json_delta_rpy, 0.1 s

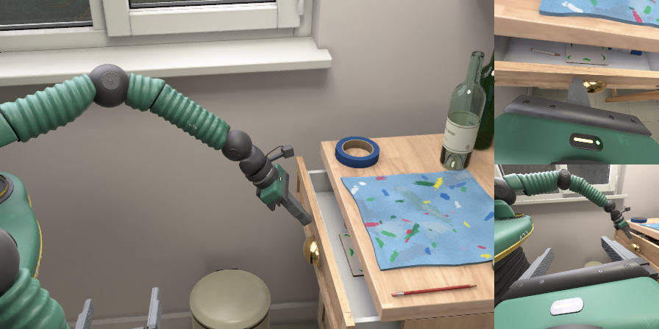R 376 -110 238, 5 99 -12, 98 -3 17, 110. L 769 267 82, 62 -13 -78, -18 -98 2, 0. Camera 536 -883 1063, 7 82 -57, 100 -9 -1

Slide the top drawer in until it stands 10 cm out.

{}
